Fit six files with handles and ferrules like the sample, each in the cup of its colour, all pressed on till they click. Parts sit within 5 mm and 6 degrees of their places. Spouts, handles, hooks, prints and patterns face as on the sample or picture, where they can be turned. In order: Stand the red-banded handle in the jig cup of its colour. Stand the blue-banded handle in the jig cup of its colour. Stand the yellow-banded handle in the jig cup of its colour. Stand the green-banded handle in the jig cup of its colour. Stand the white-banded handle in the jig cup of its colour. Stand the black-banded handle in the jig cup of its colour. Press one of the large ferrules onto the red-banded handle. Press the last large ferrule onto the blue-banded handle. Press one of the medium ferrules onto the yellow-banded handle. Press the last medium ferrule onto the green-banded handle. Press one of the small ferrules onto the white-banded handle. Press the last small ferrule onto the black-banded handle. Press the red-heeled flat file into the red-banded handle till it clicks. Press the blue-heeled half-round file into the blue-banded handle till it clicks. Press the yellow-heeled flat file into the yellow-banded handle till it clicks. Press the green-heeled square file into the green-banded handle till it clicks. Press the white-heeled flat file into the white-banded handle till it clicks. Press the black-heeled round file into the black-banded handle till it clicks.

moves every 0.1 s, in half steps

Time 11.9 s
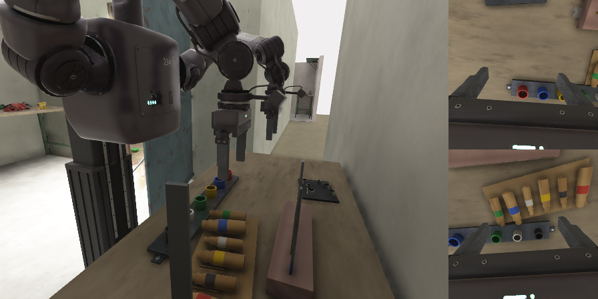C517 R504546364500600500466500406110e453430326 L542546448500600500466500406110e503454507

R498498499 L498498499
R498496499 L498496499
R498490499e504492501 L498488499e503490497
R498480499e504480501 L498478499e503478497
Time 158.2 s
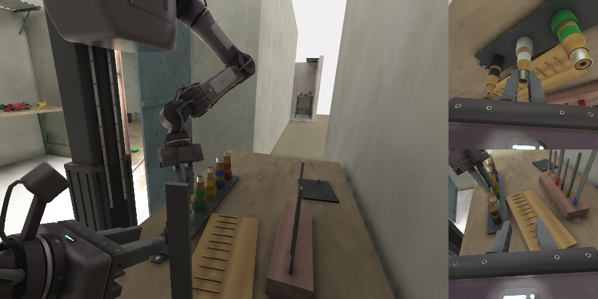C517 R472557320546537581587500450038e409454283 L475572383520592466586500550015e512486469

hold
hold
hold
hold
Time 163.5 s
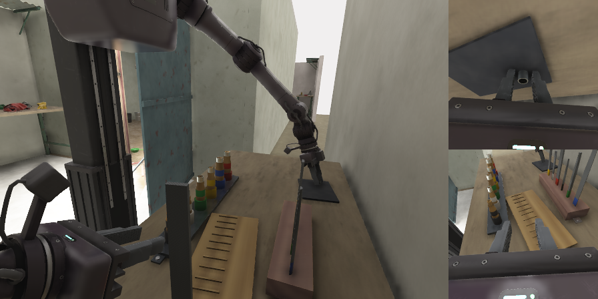C517 R472557320546537581587500450038e409454283 L594593452530592475564500577027e519475479

hold
hold
hold
hold
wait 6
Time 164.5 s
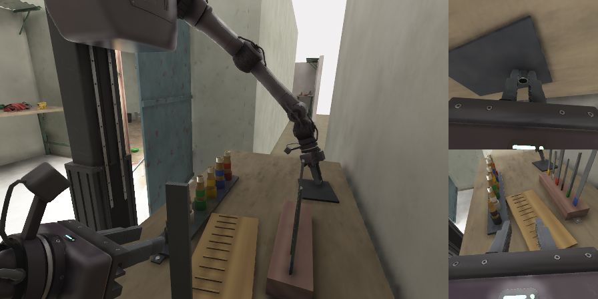C517 R472557320546537581587500450038e409454283 L594593452530592475564500577015e519475479

L496484501
L494470500
L486456494500502500500
L470450483500506500500
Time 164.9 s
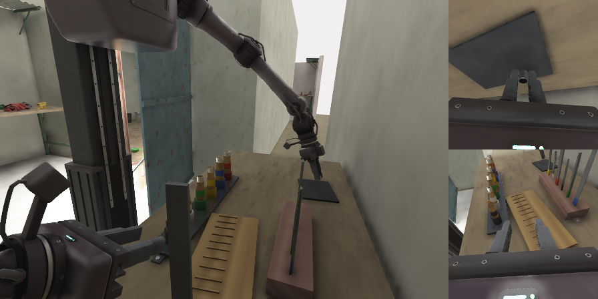C517 R472557320546537581587500450038e409454283 L592586451530592475565499576015e519471486

L450458468501510502500
L429470456501514502500
L416478445501518502500
L408484441502518501500e497482519
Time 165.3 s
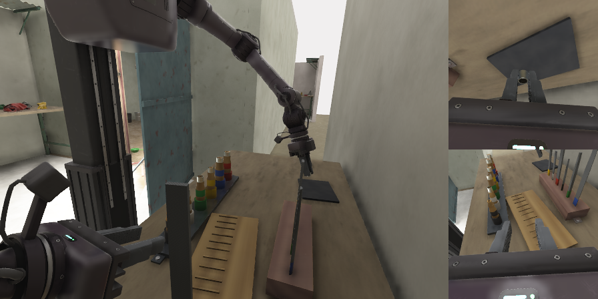C517 R472557320546537581587500450038e409454283 L576580440526593473573499569015e517464497

L406486439502518501500
L406486439501520502500
L404488440501520502500
L404488440501518502500
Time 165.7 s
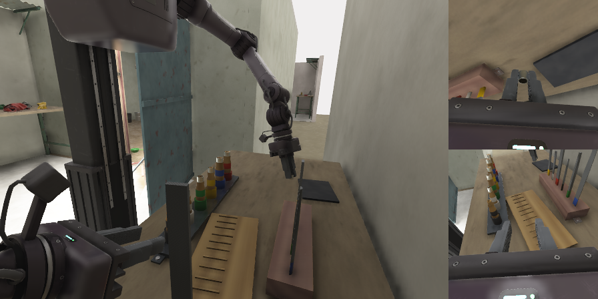C517 R472557320546537581587500450038e409454283 L555577427522593471582499557015e516462499

L404486440501518502500
L406486439500520500500
L406486439500520500500
L406486439499518502500
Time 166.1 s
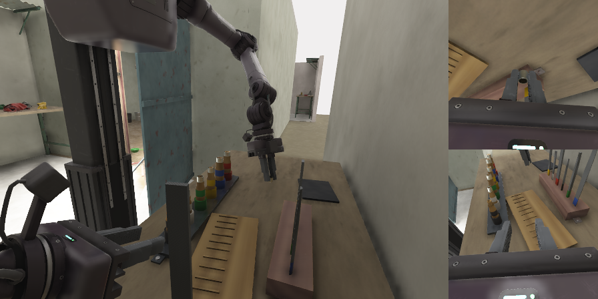C517 R472557320546537581587500450038e409454283 L534574413517593468589499545015e517464498

L404486440499518502500
L404486440500518500500
L407486441500518500500
L407486441498520501500e510520454
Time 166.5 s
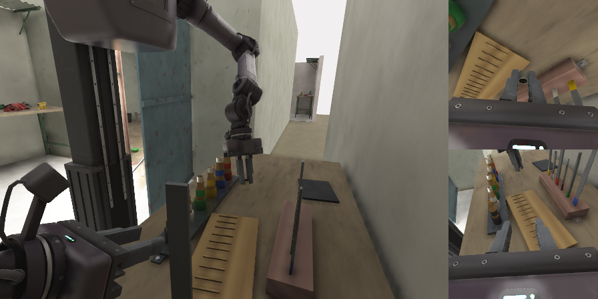C517 R472557320546537581587500450038e409454283 L514571399511593466595500532015e518469491

L406486439498520501500
L406484439498518501500
L407486441498518501500
L407486441498518499500
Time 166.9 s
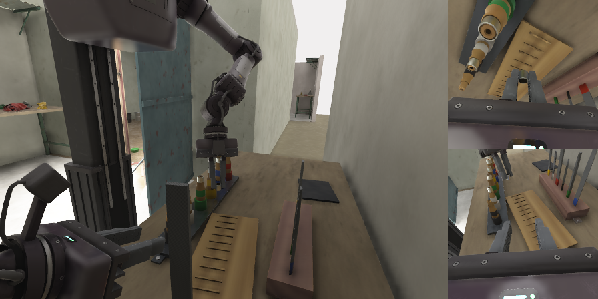C517 R472557320546537581587500450038e409454283 L493568385506593463598500518015e519474480

L405484442498518499500
L405484444498518501500
L417486449498518501500
L429488456498516499500
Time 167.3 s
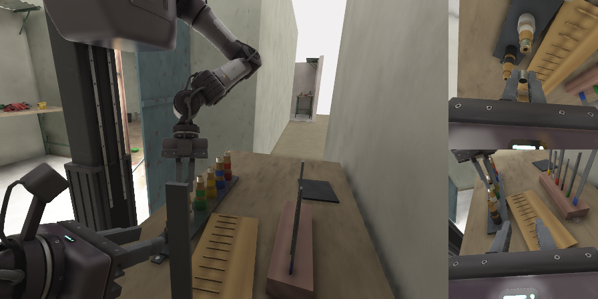C517 R472557320546537581587500450038e409454283 L474565373502592462600500504015e517482465

L450492468498510499500
L468496484498506501500
L486498496
L496498501
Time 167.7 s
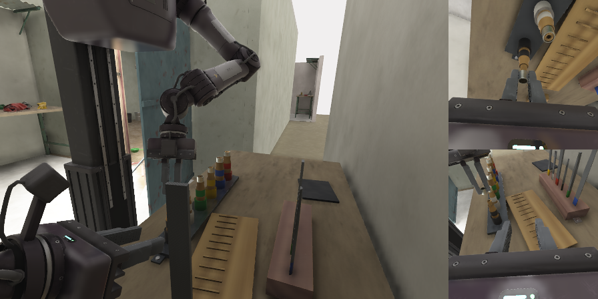C517 R472557320546537581587500450038e409454283 L468564369500592461600500500015e515484459

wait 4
L499500502
hold
hold
L500506492
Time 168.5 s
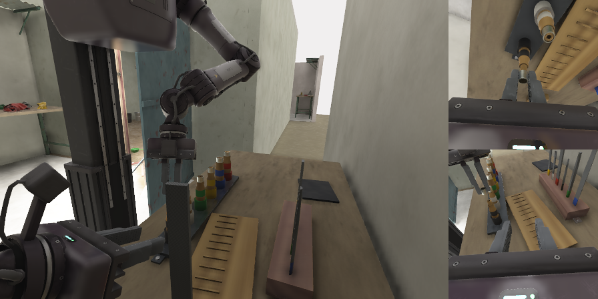C517 R472557320546537581587500450038e409454283 L468564369500592461600500500015e515484459

L501510481
L501510481
L501510487
L499512496
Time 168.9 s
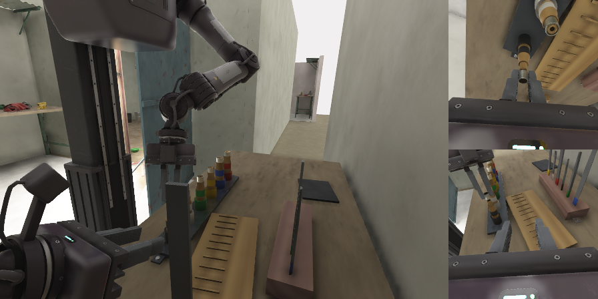C517 R472557320546537581587500450038e409454283 L468567365500592461600500501015e513485455

L499514502
L499518502
L499522502
L499526502
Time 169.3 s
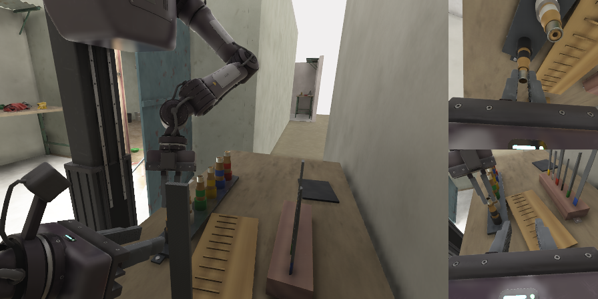C517 R472557320546537581587500450038e409454283 L468571365500592461600500501015e513486454

L499526502
L502528506
L502534508
hold
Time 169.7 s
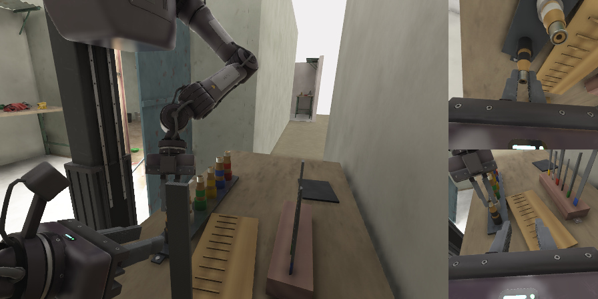C517 R472557320546537581587500450038e409454283 L468573364500591459600500501015e513486454

L501528510
L501516510
L501504510
L500494508
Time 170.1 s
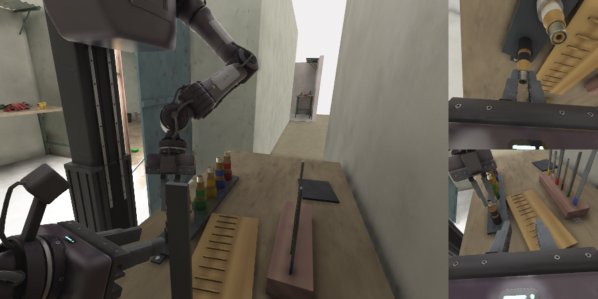C517 R472557320546537581587500450038e409455283 L468572364500591459600500501015e513486454

L500484508
L500484508
hold
hold
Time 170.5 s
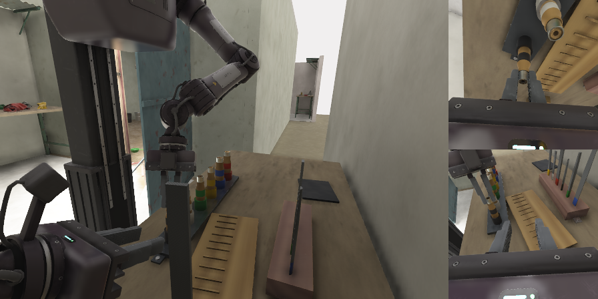C517 R472557320546537581587500450038e409454283 L468570364500592460600500500015e513485455

hold
R499500502499500498488 L499506504
L499512504
L499512504
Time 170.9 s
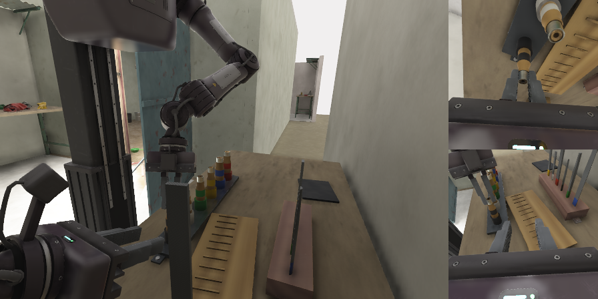C517 R472557320546537581587500450038e409454283 L468571364500592460600500500015e513486454

L499510504502500499515
L499506504
hold
hold
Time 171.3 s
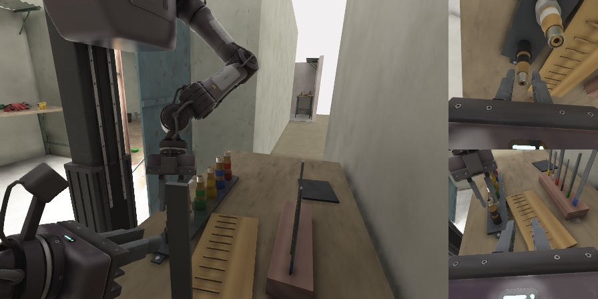C517 R472557320546537580587500450026e409454283 L468573365500592461600500500027e513486454

R501498502 L498496501
L499486502
R499498502 L499472504
L499458513
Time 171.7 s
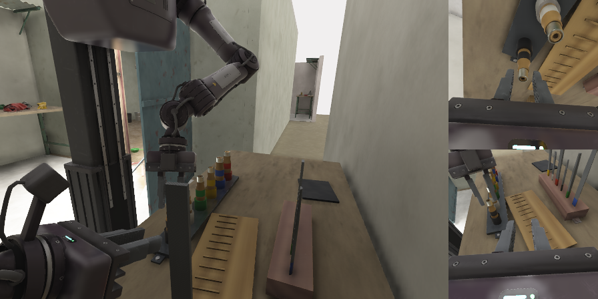C517 R472557320546537581587500450026e409454283 L468570365500592461600500501030e513485454

L501450527502502501500
L504458551505504503500
L505474576505506505500
L506488596505508505500
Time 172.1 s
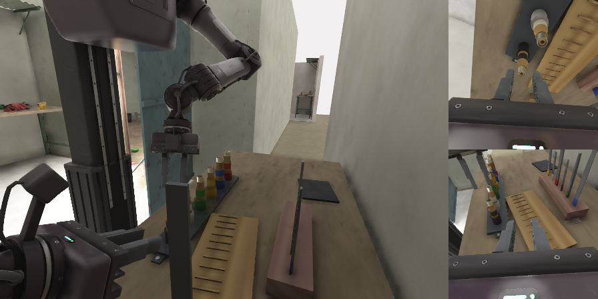C517 R472557320546537581587500450026e409454283 L469561375497593463600502498030e517482463

L508496610508510506500
L507498614510510507500
L507498614508510508500
L505500615508510506500
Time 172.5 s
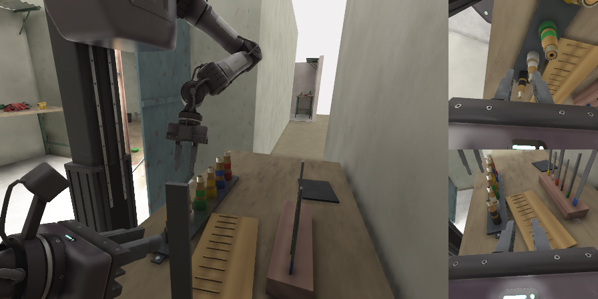C517 R472557320546537581587500450026e409454283 L471561399490595470599508491030e519473483

L507498614508510506500
L507498614508510508500
L509498614508510508500
L507500614508510508500
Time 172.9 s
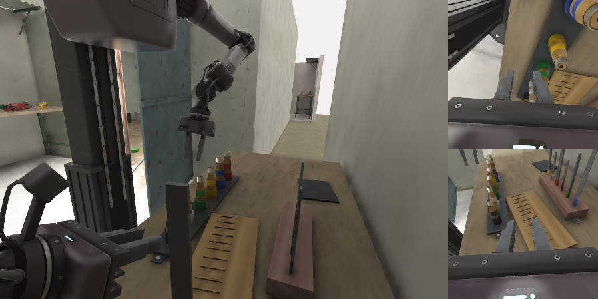C517 R472557320546537581587500450026e409454283 L473560421484596476598513485030e514460504

L507500612508510508500
L506498602506510507500
L506498588505508505500
L503498563505506505500
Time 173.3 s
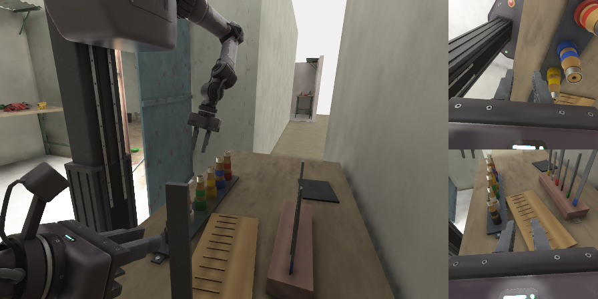C517 R472557320546537580587500450026e409455283 L475560446476596483596520478030e503449519

L502500537
L500500516
L500500506
hold
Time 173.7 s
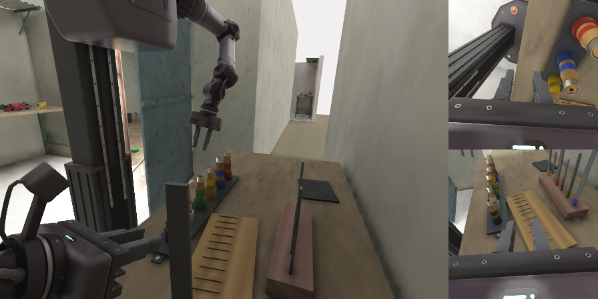C517 R472557320546537580587500450026e409455283 L475560451475596484595521477030e500447522

hold
B500501501
B496507509
B488519524
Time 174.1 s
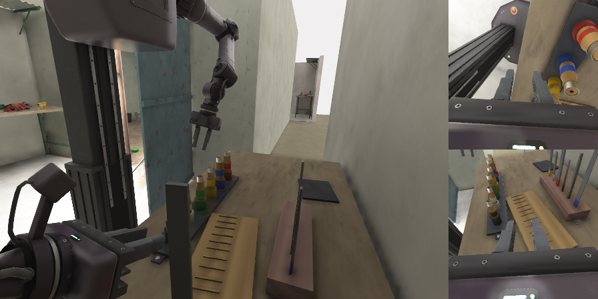C517 R474557322545537582588500452026e410454284 L474560454475596485595521479030e499447524

B480532541
L496502516498500500500 B475542553
B471547558
B470547559
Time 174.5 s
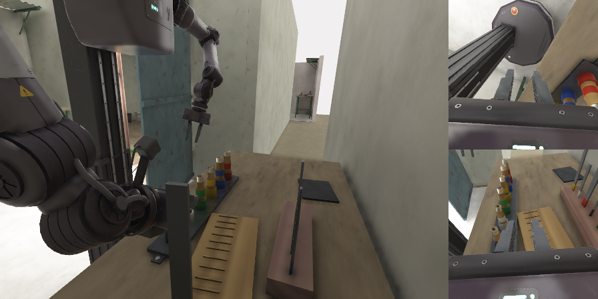C517 R482556355531537587594499467026e424454302 L461560485478595480597522494030e476446553

L498498496 B474542553
B480533543
B487521528
B494508512
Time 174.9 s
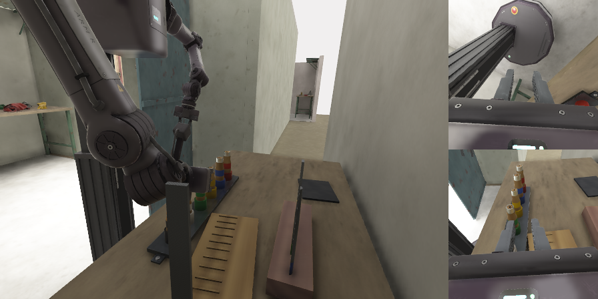C517 R485556377521538590598499478026e435455321 L449560503481595477598521506030e454447576

hold
hold
hold
hold
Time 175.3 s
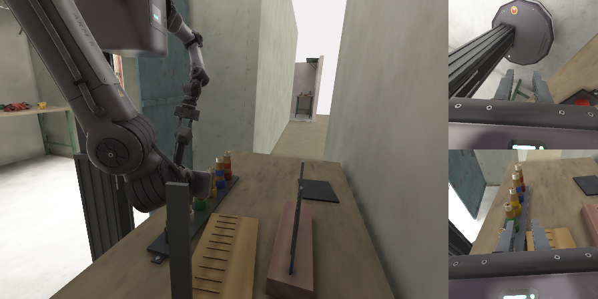C517 R486557374521537591597500478026e435455321 L450560501480596478598521505030e453447576

hold
hold
hold
hold
